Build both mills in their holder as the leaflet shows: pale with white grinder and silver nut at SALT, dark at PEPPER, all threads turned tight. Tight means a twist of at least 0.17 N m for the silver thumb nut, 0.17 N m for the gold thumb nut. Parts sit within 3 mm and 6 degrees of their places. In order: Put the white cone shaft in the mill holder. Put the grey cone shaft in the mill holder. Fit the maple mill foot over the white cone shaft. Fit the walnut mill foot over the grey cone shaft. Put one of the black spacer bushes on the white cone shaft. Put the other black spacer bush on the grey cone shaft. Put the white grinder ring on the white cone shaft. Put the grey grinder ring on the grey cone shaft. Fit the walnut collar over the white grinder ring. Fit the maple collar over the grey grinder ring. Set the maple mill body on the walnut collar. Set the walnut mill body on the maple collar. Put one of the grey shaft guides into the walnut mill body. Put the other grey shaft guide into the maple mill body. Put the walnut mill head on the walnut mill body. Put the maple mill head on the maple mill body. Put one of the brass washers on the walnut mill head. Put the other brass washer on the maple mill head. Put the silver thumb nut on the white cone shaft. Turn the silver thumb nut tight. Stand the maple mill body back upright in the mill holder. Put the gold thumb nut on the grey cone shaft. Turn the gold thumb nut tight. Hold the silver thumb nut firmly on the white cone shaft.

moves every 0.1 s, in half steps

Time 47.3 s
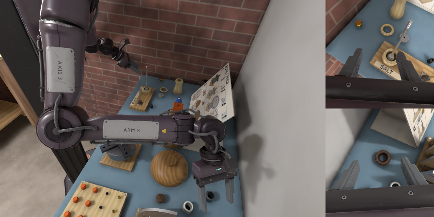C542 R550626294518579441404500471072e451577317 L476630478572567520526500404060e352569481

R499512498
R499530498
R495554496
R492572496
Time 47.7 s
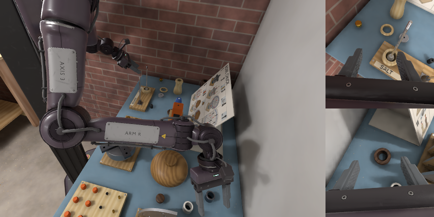C542 R550636293517579441404500471072e452577319 L476631478571567520526500403060e352570481

R492578496
R492576496
R493560498
R496538501
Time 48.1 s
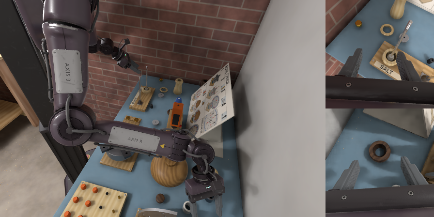C542 R549651292517579441404500471072e454580322 L476631478571567520526500403060e352570481

R496516501
hold
hold
hold
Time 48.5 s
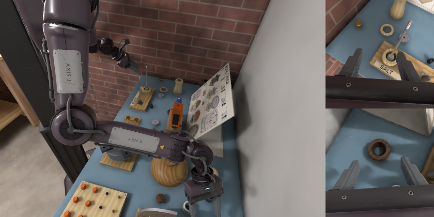C542 R549652292518579441404500471072e454580323 L476630478572567520526500404060e352570481

R503512488500502500500
R508528474
R510540464
R513546457
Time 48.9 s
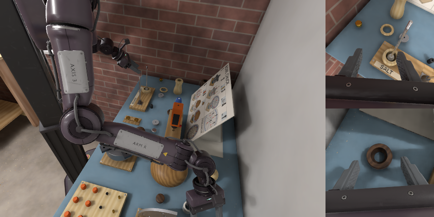C542 R551660285517579441404500472072e458581325 L476631478571567520526500403060e352570481

R510538464
R504526476500500500494
R500514487
R499506493
